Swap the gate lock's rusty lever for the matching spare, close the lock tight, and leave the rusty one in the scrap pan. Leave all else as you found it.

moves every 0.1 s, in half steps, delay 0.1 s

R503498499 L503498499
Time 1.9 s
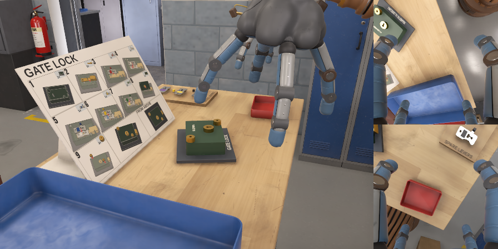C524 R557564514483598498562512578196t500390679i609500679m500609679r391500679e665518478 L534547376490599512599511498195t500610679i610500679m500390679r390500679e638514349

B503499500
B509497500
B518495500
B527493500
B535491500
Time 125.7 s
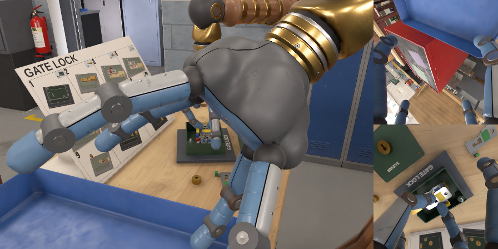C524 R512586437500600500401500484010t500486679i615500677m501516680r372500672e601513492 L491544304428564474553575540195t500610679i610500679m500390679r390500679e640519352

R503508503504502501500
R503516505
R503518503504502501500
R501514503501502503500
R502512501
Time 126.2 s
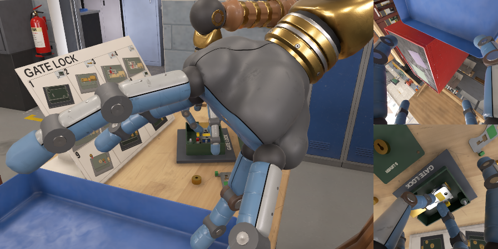C524 R512590438499600502401499485010t500486679i616500677m501516680r372500672e601514491 L491544304428564474553575540195t500610679i610500679m500390679r390500679e640519352

R504512501
R504510501
R502508501
R502506501
hold
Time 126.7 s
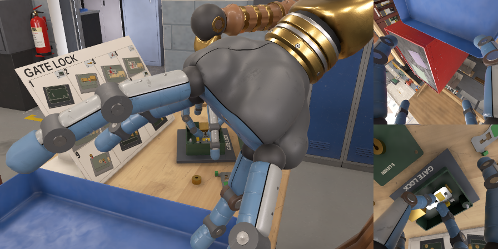C524 R512593438498600502401499485010t500486679i616500677m501515680r372500672e602514491 L491544304428564474553575540195t500610679i610500679m500390679r390500679e640519352

Rt500510494m499484490
Rt500509495m499485491
Rt500510494m499484490
Rt500509495m499486492r499500499
Rt500506497i508500496m499490494r495500496
R502498501t500500498i519500489m499497497r494500496
Rt500496500i522500486m499503499r485500489
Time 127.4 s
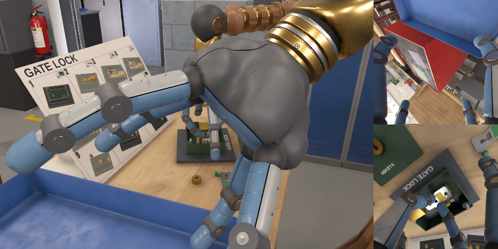C524 R512593438498600502401499485011t500486679i624500673m501515679r372500672e602514491 L491544304428564474553575540195t500610679i610500679m500390679r390500679e640519352

Rt500495500i516500489m499504500r486500489
Ri512500491r492500494
R504498501r495500496
Ri506500496r495500496
Rr495500495
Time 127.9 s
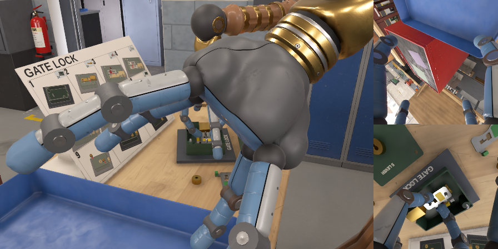C524 R512593438498600502401499485019t500481679i644500659m500519679r358500661e602514491 L491544304428564474553575540195t500610679i610500679m500390679r390500679e640519352

Rr496500496
R502496501
R502490501r497500497
R502482501
R502476501r497500497
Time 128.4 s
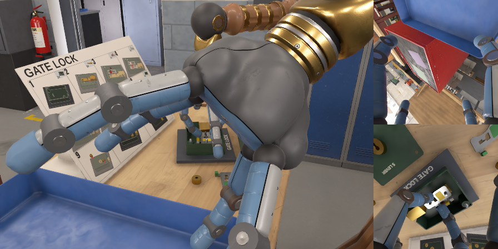C524 R512591438498600502401499485019t500481679i646500658m500519679r359500662e602514491 L491544304428564474553575540195t500610679i610500679m500390679r390500679e640519352

R503474499500496500500t500496500m500504500r497500497
R506476487501476498500t500491500m500509500r497500497
R511480468501450498500t500486500m500514500r497500497e470486521
R518490441500426500500t500484500m500517500r494500494e455480521
R526500418498412499500t500488500m500513500e442474514
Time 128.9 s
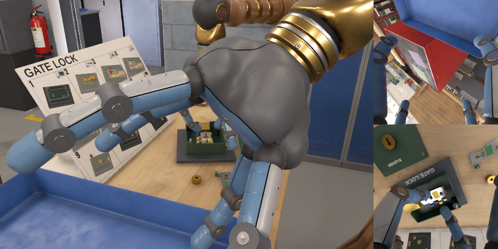C524 R514585430498600502412499452047t500466679i646500658m500532678r361500664e597511494 L491544304428564474553575540195t500610679i610500679m500390679r390500679e640519352

R528502406499406497500
R528504406499404497500
R528504404499402497500
R526506410498404499500
R521518431498412499500
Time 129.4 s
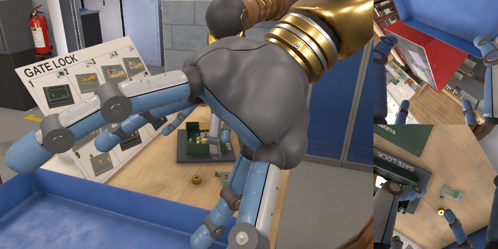C524 R521587405499600501486501401061t500460679i646500658m500540679r360500663e577503491 L491544304428564474553575540195t500610679i610500679m500390679r390500679e640519352

R515530455498424499500e448470480
R508532477496444499500
R503524492496464499500
R502512501498484499500
hold
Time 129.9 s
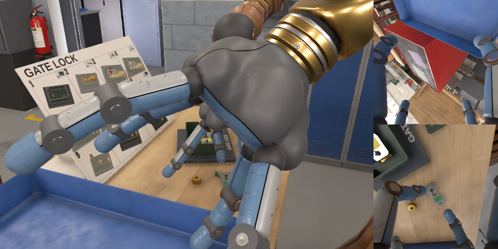C524 R523594398500600500532500405061t500460679i646500658m500540679r360500663e569498488 L491544304428564474553575540195t500610679i610500679m500390679r390500679e640519352

hold
hold
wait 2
R503500503
R503500505
hold
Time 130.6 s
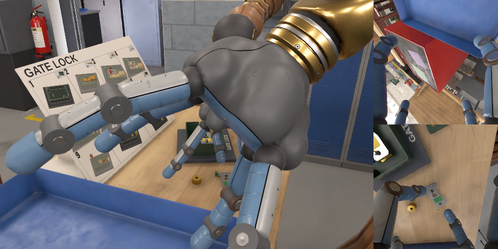C524 R523594398500600500532500405061t500460679i646500658m500540679r360500663e569498488 L491544304428564474553575540195t500610679i610500679m500390679r390500679e640519352

hold
hold
R503506499
R501514496500502500500
R501516496
R503516499
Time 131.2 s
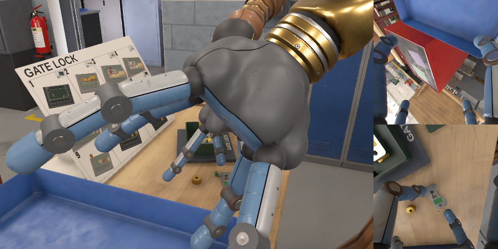C524 R523597397500600500531500405061t500460679i646500658m500540679r360500663e569498486 L491544304428564474553575540195t500610679i610500679m500390679r390500679e640519352

R502516501
R501512503
R501506503
hold
hold
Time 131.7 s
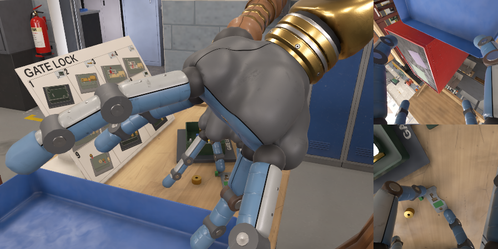C524 R523600397500600500531500405061t500460679i646500658m500540679r360500663e570499485 L491544304428564474553575540195t500610679i610500679m500390679r390500679e640519352

Rt500502500m500498500
Rt500504500m500496500
Rt500504500
Rt500504500m500496500
Rt500499500m500499500
Rt500506498i498500502m500489496r496500496
Rt500514494i494500505m500479490r499500499
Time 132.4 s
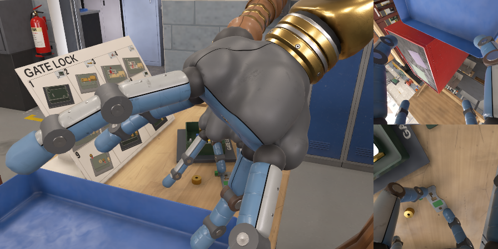C524 R523600397500600500531500405054t500464678i646500658m500537679r360500663e570499485 L491544304428564474553575540195t500610679i610500679m500390679r390500679e640519352

Rt500521490i492500506m500470485r503500503
Ri492500506r505500504
R504498501i492500506r505500504
R504488501i492500505r506500504
R501474503i492500505
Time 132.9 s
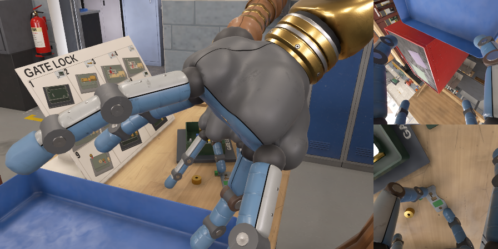C524 R523600397500600500531500405053t500464678i634500667m501536679r367500668e570499486 L491544304428564474553575540195t500610679i610500679m500390679r390500679e640519352

R500460506i492500505r502500501
R500450513i492500505
R492446537i491500505r497500498
R485452563i492500504e498486556
R480468584501502498500e504486565
